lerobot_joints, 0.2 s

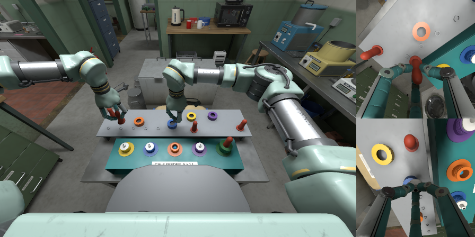R joints 91 12 -92 93 -124 106 89, 484 9 165, 1 0 -100, -74 67 0, 7, tips 0 -12 146, 11 6 146, -9 5 146. L joints 110 51 -115 108 -109 93 -73, 473 288 193, 0 0 -100, -15 -99 0, 15, tips 0 18 146, 13 -8 145, -12 -7 146. Torso joints 369. Base. Head 0 50. Camera 103 2 619, 64 0 -77, 0 -100 0
{"right_j1.pos": 90.5, "right_j2.pos": 11.8, "right_j3.pos": -92.5, "right_j4.pos": 92.6, "right_j5.pos": -123.7, "right_j6.pos": 105.9, "right_j7.pos": 89.5, "right_grip.pos": 5, "right_thumb_x.pos": 0.0, "right_thumb_y.pos": -11.8, "right_thumb_z.pos": 146.1, "right_index_x.pos": 11.0, "right_index_y.pos": 6.1, "right_index_z.pos": 146.3, "right_middle_x.pos": -9.0, "right_middle_y.pos": 5.3, "right_middle_z.pos": 146.3, "left_j1.pos": 110.0, "left_j2.pos": 51.3, "left_j3.pos": -115.0, "left_j4.pos": 107.9, "left_j5.pos": -109.1, "left_j6.pos": 92.8, "left_j7.pos": -73.4, "left_grip.pos": 11, "left_thumb_x.pos": 0.0, "left_thumb_y.pos": 17.5, "left_thumb_z.pos": 145.8, "left_index_x.pos": 12.7, "left_index_y.pos": -7.6, "left_index_z.pos": 145.2, "left_middle_x.pos": -12.3, "left_middle_y.pos": -7.3, "left_middle_z.pos": 145.9, "t1.pos": 368.8, "forward.pos": 0.0, "left.pos": 0.0, "turn_left.pos": 0.0, "pan.pos": 0.1, "tilt.pos": 50.0}

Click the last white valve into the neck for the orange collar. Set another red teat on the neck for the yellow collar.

{"right_j1.pos": 89.4, "right_j2.pos": 12.7, "right_j3.pos": -91.0, "right_j4.pos": 107.8, "right_j5.pos": -125.6, "right_j6.pos": 108.2, "right_j7.pos": 102.1, "right_grip.pos": 3, "right_thumb_x.pos": 0.0, "right_thumb_y.pos": 4.8, "right_thumb_z.pos": 136.7, "right_index_x.pos": -10.0, "right_index_y.pos": -5.4, "right_index_z.pos": 132.4, "right_middle_x.pos": 11.9, "right_middle_y.pos": -7.3, "right_middle_z.pos": 131.1, "left_j1.pos": 111.2, "left_j2.pos": 54.7, "left_j3.pos": -113.7, "left_j4.pos": 123.2, "left_j5.pos": -111.5, "left_j6.pos": 93.8, "left_j7.pos": -62.0, "left_grip.pos": 0, "left_thumb_x.pos": 0.0, "left_thumb_y.pos": 1.6, "left_thumb_z.pos": 137.7, "left_index_x.pos": -4.8, "left_index_y.pos": 2.9, "left_index_z.pos": 133.7, "left_middle_x.pos": 6.8, "left_middle_y.pos": 5.5, "left_middle_z.pos": 132.8, "t1.pos": 368.8, "forward.pos": 0.1, "left.pos": 0.2, "turn_left.pos": 0.0, "pan.pos": 0.1, "tilt.pos": 50.0}
